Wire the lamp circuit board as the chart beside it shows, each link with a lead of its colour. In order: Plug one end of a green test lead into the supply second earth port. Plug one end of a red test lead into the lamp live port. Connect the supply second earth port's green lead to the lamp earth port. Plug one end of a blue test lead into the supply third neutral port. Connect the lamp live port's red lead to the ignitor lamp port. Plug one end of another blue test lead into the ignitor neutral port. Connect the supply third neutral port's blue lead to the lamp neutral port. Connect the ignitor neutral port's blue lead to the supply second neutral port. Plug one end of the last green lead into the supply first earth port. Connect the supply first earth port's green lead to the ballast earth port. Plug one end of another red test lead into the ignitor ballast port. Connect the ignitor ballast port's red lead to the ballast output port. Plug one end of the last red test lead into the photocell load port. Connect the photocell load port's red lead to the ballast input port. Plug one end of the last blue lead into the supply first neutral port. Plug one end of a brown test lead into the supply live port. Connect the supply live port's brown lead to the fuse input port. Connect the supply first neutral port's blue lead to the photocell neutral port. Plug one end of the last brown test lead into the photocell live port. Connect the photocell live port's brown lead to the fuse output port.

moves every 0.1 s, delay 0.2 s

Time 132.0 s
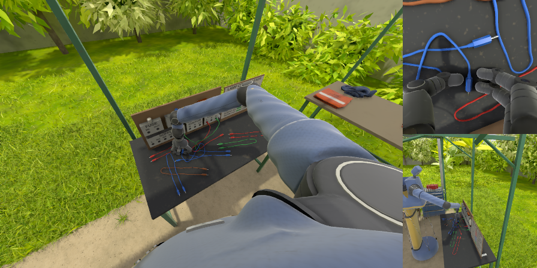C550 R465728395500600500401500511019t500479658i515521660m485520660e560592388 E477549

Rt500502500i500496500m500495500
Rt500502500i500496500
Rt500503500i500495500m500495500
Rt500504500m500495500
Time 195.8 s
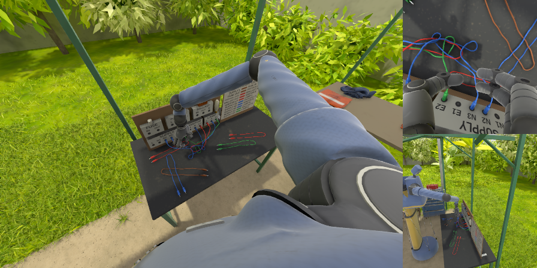C550 R479698398499600504438503422024t500476658i515522660m485523660e577559391 E477549

R562507516497480500500
R562509515497480500500
R562512516497480500500e539498487
R560514515497480500500
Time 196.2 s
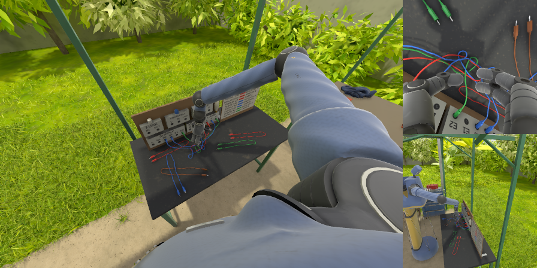C550 R505700405497600499464498407024t500476658i515522660m485523660e599556385 E477549

R556516514497480499500e534515485
R552518512497481499500e528519487
R543521509498483499500e513513494
R529521507499485499500e501506499
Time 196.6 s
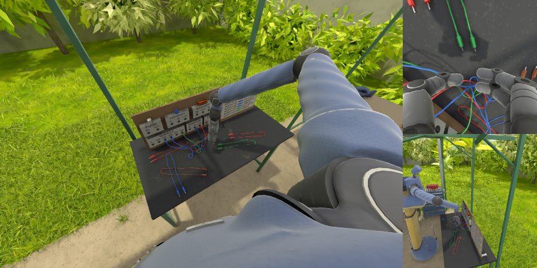C550 R530706411498600493492493401024t500476658i515522660m485523660e613559379 E477549

R515522503499488499500e494510502
R507519501499491499500
R502513499500494499500
R500507499500497499500
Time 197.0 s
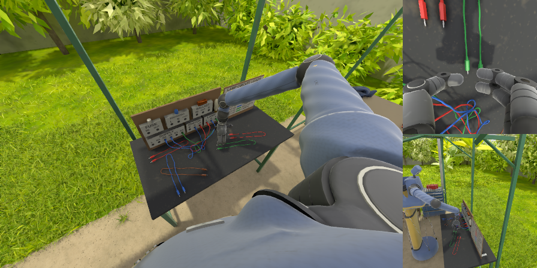C550 R540716413500599490511490401024t500476658i515522660m485523660e612563379 E477549

hold
hold
hold
hold
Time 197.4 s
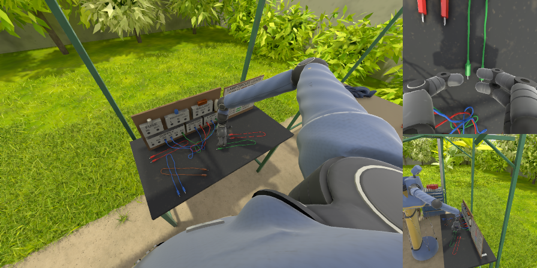C550 R541720413502599489515489402024t500476658i515522660m485523660e611564379 E477549

hold
R503505500500499500500
R508511500
R510516500500498500500
R509516500e503516497
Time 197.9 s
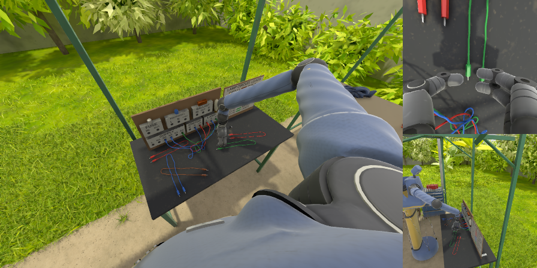C550 R543722414502599489516489402024t500476658i515522660m485523660e611565380 E477549

R505515500e502519497
R502512498501500500500e502517497
R500506498e499511499
R500502498e500507499
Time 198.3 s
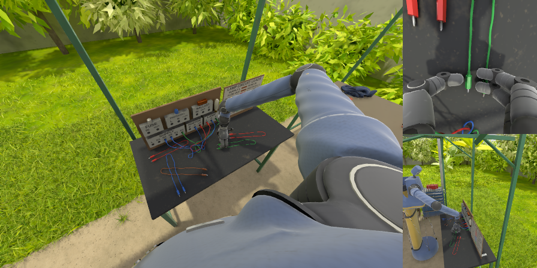C550 R545728414502599489518489402024t500476658i515522660m485522659e612570378 E477549

Rm500502502
Rm500502503
Rt500504500i500496500m500499502
R500500498t500505500i500495500m500498502
R500498498m500497501
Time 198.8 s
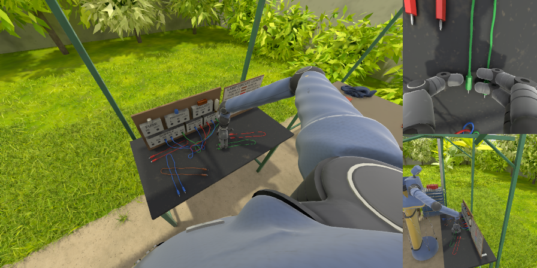C550 R545728414502599489518489402023t500476658i515522660m485521658e612571378 E477549

Rt500504500i500495500m500497501
Ri500495500m500497501
Rt500503500i500495500m500496501
Rt500503500i500495500m500496501
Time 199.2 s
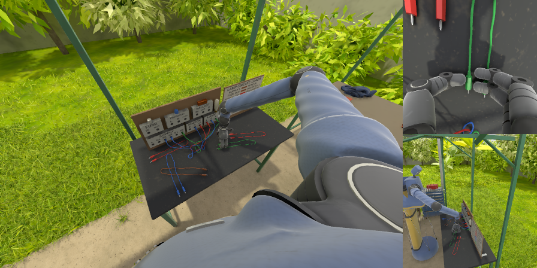C550 R545728414502599489518489402013t500481658i515516660m485517659e612571378 E477549

Rt500504500i500495500m500496500
Rt500504500i500495500m500495500
Rt500504500i500495500m500495500
Rt500502499i500498499m500498499
